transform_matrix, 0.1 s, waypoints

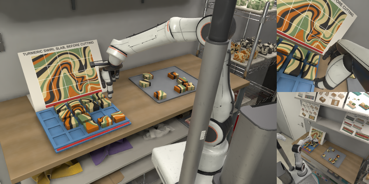R 535 304 94, -1 0 -100, 100 8 -1, 53, tips 21 15 177, 22 117 178, 9 62 106, -14 57 93, -30 56 84. Base. Camera -507 507 724, 80 -29 -52, -32 -95 4
matrix: -0.078 0.997 -0.015 0.535 0.997 0.078 -0.002 0.304 -0.001 -0.015 -1.000 0.094; gripper: 0.053; thumb: 0.021 0.015 0.177; index: 0.022 0.117 0.178; middle: 0.009 0.062 0.106; ring: -0.014 0.057 0.093; little: -0.030 0.056 0.084
base: 0.000 0.000 0.000

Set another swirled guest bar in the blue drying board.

matrix: -0.303 0.953 -0.001 0.595 0.953 0.303 0.003 0.219 0.004 0.000 -1.000 0.095; thumb: 0.021 0.016 0.177; index: 0.022 0.116 0.178
base: 0.000 0.001 0.000
